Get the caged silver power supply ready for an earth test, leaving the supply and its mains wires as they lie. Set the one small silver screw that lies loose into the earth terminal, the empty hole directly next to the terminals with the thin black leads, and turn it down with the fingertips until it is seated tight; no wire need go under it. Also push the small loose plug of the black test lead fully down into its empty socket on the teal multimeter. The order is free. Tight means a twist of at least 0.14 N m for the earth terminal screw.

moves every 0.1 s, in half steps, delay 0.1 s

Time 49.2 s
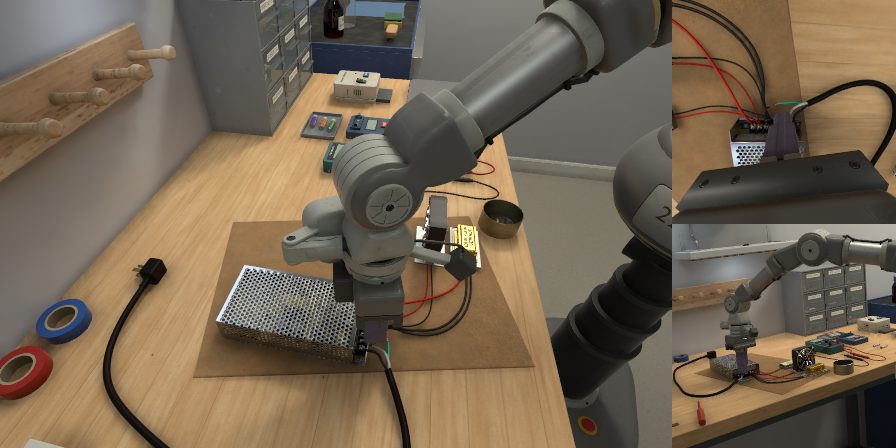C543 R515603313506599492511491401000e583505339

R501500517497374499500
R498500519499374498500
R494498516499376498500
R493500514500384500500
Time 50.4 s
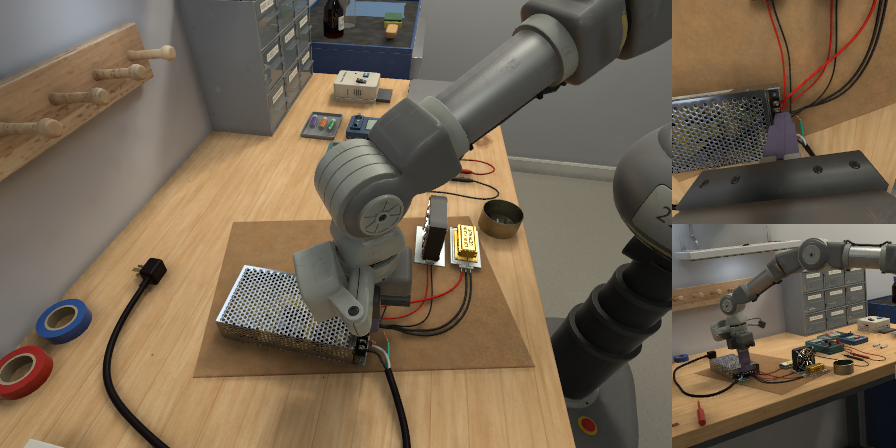C543 R514604318510599504598491485000e581510342

R505512496500542500500
R509506491500582500500
R509506487500612500500
R508506483500624500500
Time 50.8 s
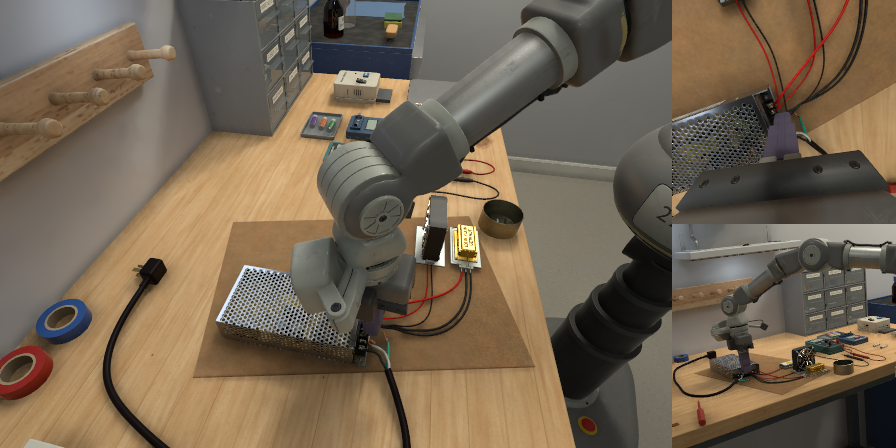C543 R515605317510599501590491457000e581510342

R505504482500626500500e509482481
R501504482499626498500
R498504481501626497500
R494504483501626497500
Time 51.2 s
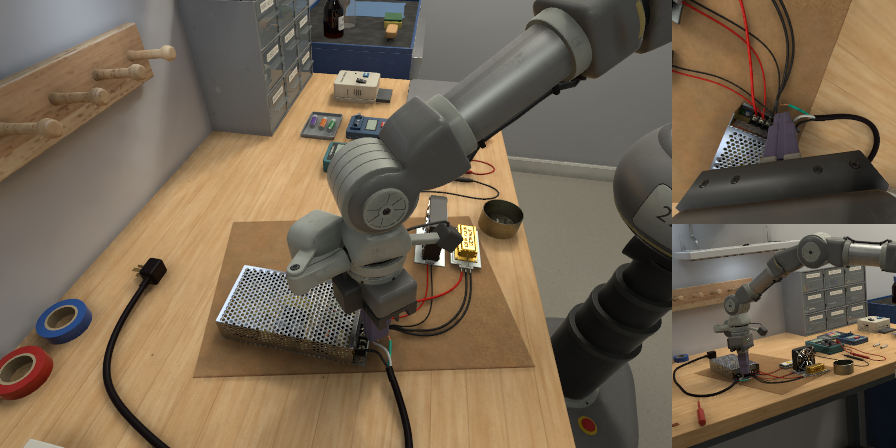C543 R516605314508599493537491407000e582506340

R491504485502626499500
R490504487500620500500
R491498491500584500500
R496492495500536500500
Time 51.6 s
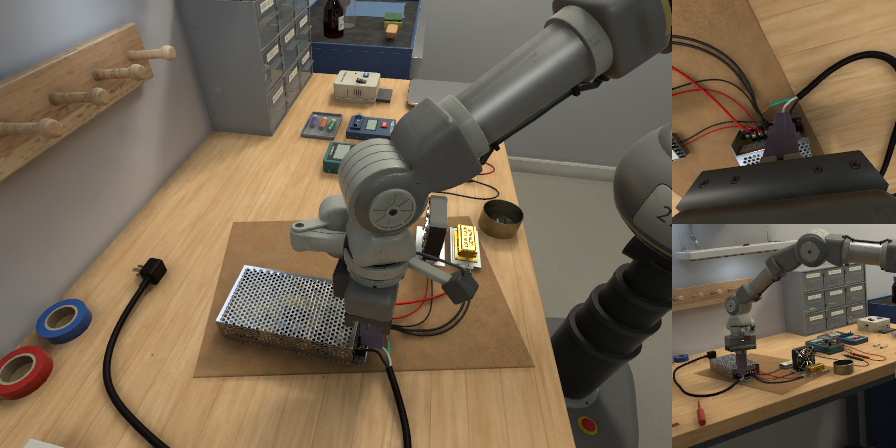C543 R514605311501599490465491407000e584504336

R503490501500472500500
R508492507500420500500
R510496513500388500500
R509500515500376500500
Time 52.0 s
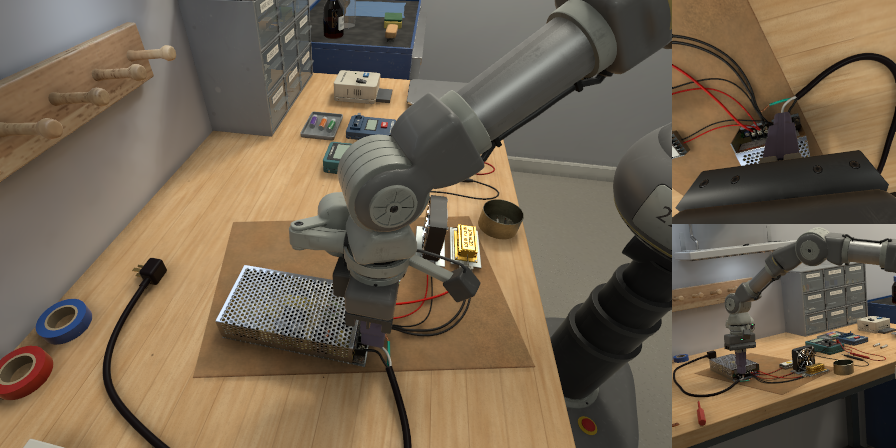C543 R515603312503599490483491402000e584503336

R508500516500376500500
R506500517500376500500
R502500519499376498500
R499500518499376498500
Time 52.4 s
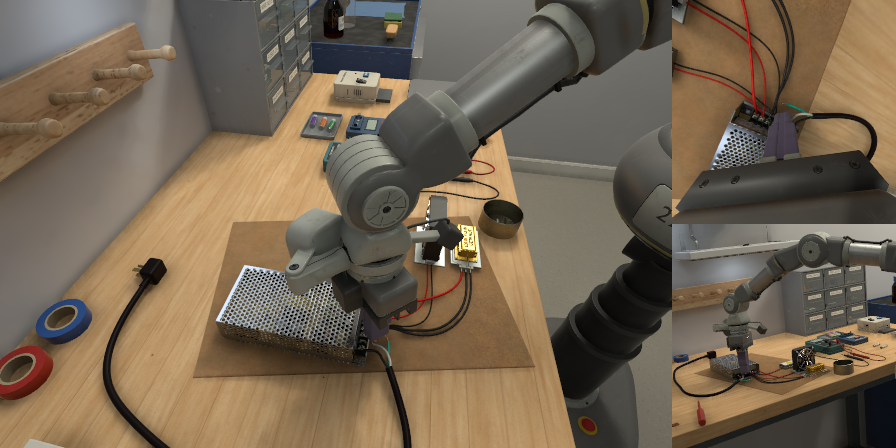C543 R516604314509599496554491417000e582506340

R494498516500376500500
R493500514500382500500
R493506510500418500500
R498512505500464500500
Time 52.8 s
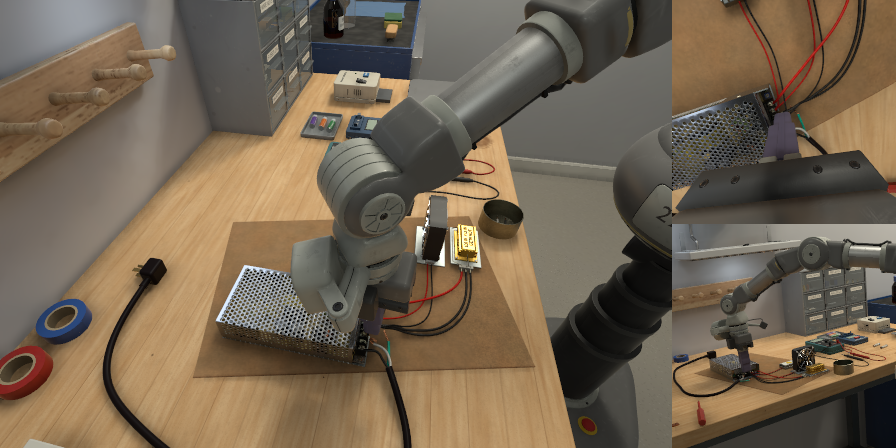C543 R515604317510599503596491475000e581509342

R503512497500530500500
R508506490500580500500
R509506487500614500500
R508506483500626500500
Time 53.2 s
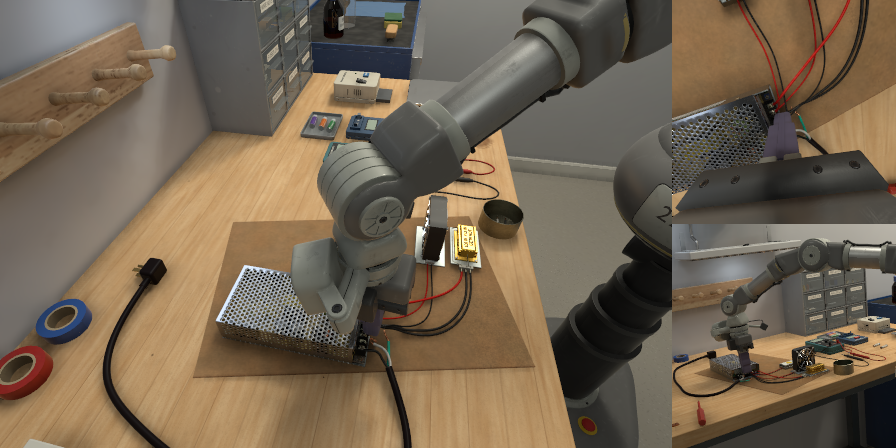C543 R515605317510599501590491458000e581510342

R505504482500628500500
R501504482499628498500
R498504481499628498500
R494504483499628498500
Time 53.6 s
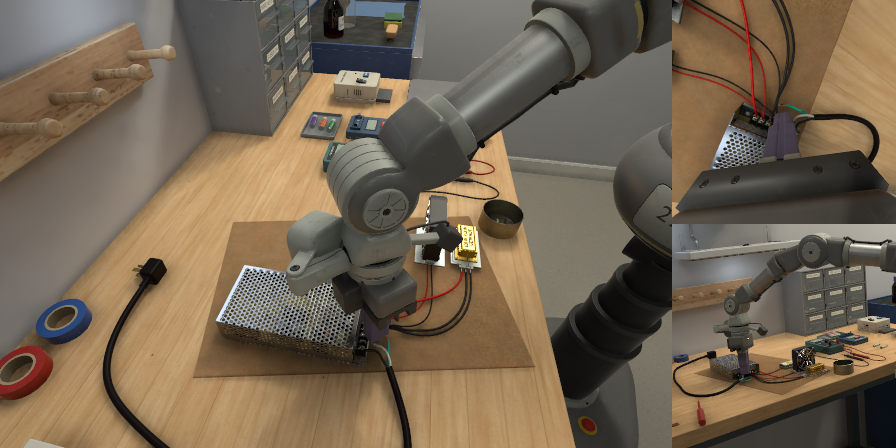C543 R516605314508599493537491408000e582506340

R491504485502628499500
R490504487502620499500
R491498491502584499500
R496492495500540500500
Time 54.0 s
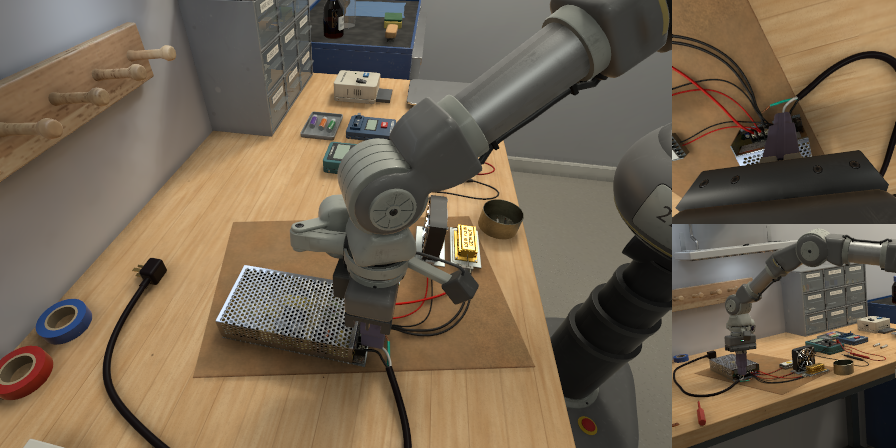C543 R514605311502599490466491407000e584504337

R503490501495482498500
R507490506492440497500
R509494509489414496500
R507498510489406496500
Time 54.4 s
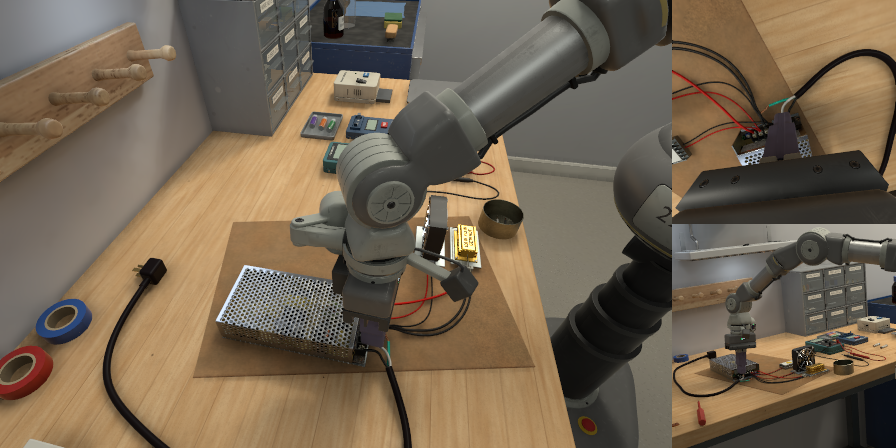C543 R515603312504599488476489404000e584503337

R507498510489404494500
R506500513490410493500
R504498509493436494500
R503500505
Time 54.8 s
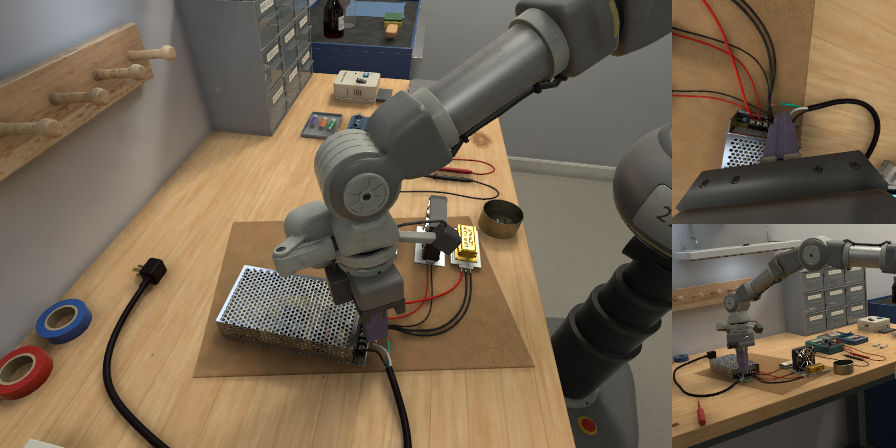C543 R516603313515598487531483406000e581509343

hold
hold
hold
R500506500
R502512499498504501500
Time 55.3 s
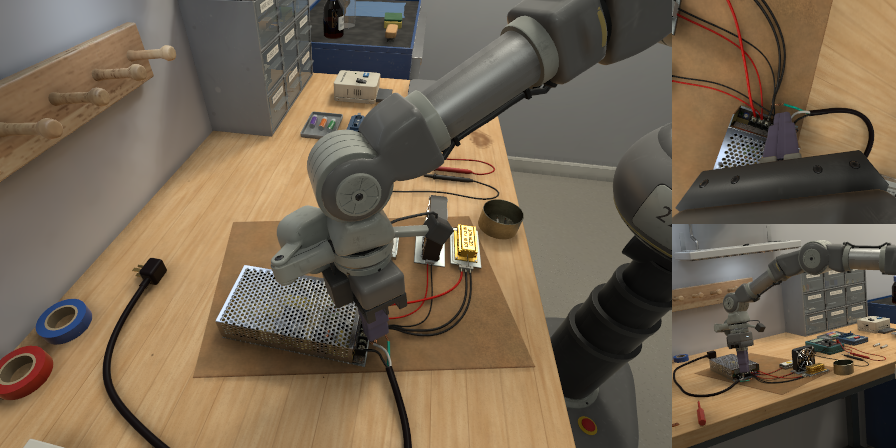C543 R516603314517598487538482409000e580512344

R501512497498528501500
R500506496500556500500
R499506494502576499500
R498506492502582499500
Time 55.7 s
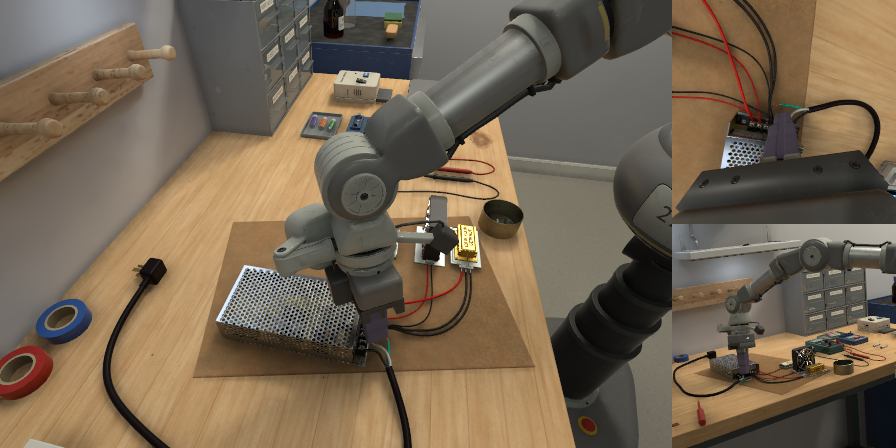C543 R516604313513598484520481404000e580510344

R497504493500584500500
R495504494499586498500
R493504494501586497500e513476476
R494504496501580497500e513482472
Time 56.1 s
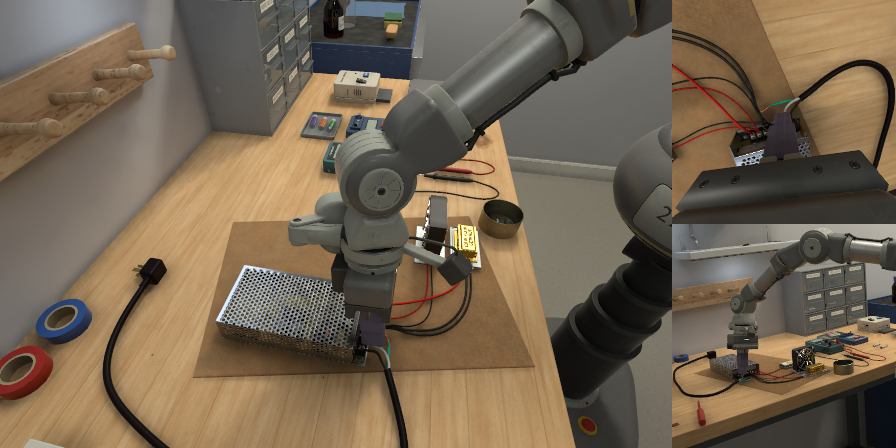C543 R514604312503598479471481406000e582503343

R495498498501556497500
R497492499501524497500
R503490503501472497500
R508492503500428500500
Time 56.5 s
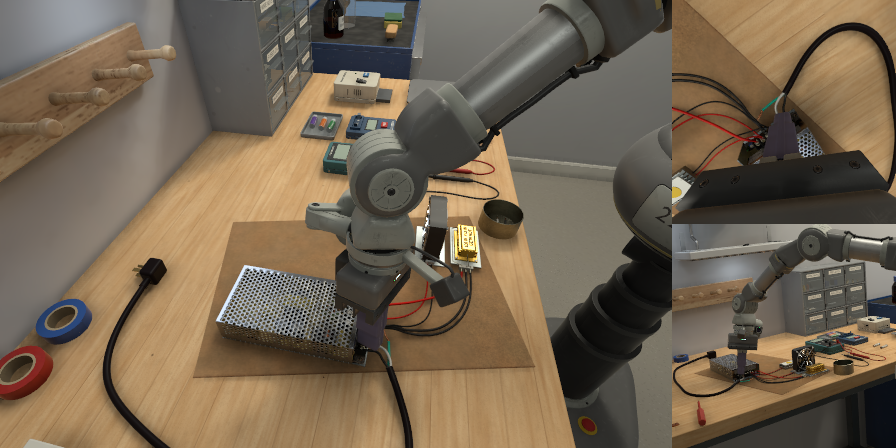C543 R513604311498598479445482419000e584500339

R510498508500400500500
R509500509500390500500
R509500514500388500500
R508500512500394500500
